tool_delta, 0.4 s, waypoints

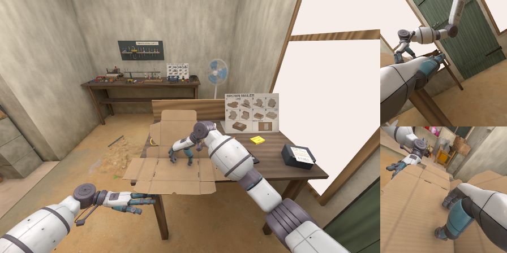R -49 572 559, 0 100 0, -96 0 28, 70, tips 21 12 153, 30 102 154, 6 103 154. L -259 717 367, 52 85 6, -84 53 -10, 35, tips 73 -128 92, 38 -177 119, 6 -190 125. Base. Head 0 31. Camera 1414, 0 52 85, 100 0 0

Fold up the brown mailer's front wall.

R500499514501500500499t500501500i501500500m500500501 L506478455496500500499t499500500m500500500 B500500500
